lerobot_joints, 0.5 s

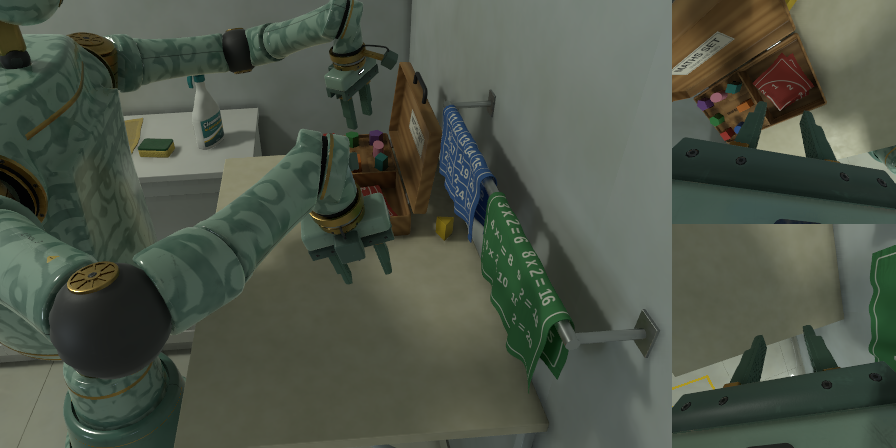R joints 107 49 -99 107 113 -84 -5, 508 -195 272, 28 17 -94, 96 -5 28, 47. L joints 80 37 -58 88 122 -143 54, 550 264 283, 16 10 -98, -66 -73 -18, 43. Torso joints 400. Base. Camera 437 -788 805, 4 80 -60, 100 -8 -4
{"right_j1.pos": 107.1, "right_j2.pos": 48.9, "right_j3.pos": -99.3, "right_j4.pos": 107.2, "right_j5.pos": 113.3, "right_j6.pos": -83.8, "right_j7.pos": -5.0, "right_grip.pos": 43, "left_j1.pos": 80.4, "left_j2.pos": 37.1, "left_j3.pos": -57.6, "left_j4.pos": 87.7, "left_j5.pos": 121.8, "left_j6.pos": -142.9, "left_j7.pos": 54.5, "left_grip.pos": 39, "t1.pos": 399.9, "forward.pos": 0.0, "left.pos": 0.0, "turn_left.pos": 0.0}

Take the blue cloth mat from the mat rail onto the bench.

{"right_j1.pos": 112.2, "right_j2.pos": 37.9, "right_j3.pos": -100.1, "right_j4.pos": 99.6, "right_j5.pos": 110.7, "right_j6.pos": -85.4, "right_j7.pos": -0.1, "right_grip.pos": 40, "left_j1.pos": 87.0, "left_j2.pos": 31.3, "left_j3.pos": -60.8, "left_j4.pos": 87.3, "left_j5.pos": 117.1, "left_j6.pos": -142.5, "left_j7.pos": 42.1, "left_grip.pos": 39, "t1.pos": 399.9, "forward.pos": 0.0, "left.pos": 0.0, "turn_left.pos": 0.0}
